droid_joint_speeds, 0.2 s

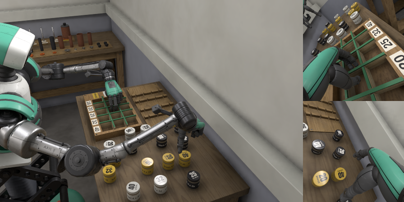R joints 81 43 -35 56 79 -87 -40, 647 -359 1004, -1 4 -100, 73 68 2, 96, tips 15 -12 123, 24 105 124, 6 106 125, -10 40 67, -22 39 60. L joints 56 50 -44 106 98 -75 -44, 465 114 899, -1 -12 -99, -6 99 -11, 23, tips 14 -28 125, 24 -66 126, 6 -66 125, -10 -40 66, -21 -39 60. Torso joints 211. Base. Camera 280 -1004 1642, 29 80 -54, 94 -34 -1

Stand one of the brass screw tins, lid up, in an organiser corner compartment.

[0.09, -0.11, -0.08, -0.09, -0.08, -0.03, -0.14, 0.00, 0.000, 0.000, 0.000, 0.000, 0.000, 0.000, 0.000, 0.000, 0.000, 0.000, 0.000, 0.000, 0.000, 0.000, 0.000, 0.00, 0.00, 0.00, 0.00, 0.00, 0.00, 0.00, 0.75, 0.000, 0.000, 0.000, 0.000, 0.000, 0.000, 0.000, 0.000, 0.000, 0.000, 0.000, 0.000, 0.000, 0.000, 0.000, 0.000, 0.000, 0.000, 0.00]
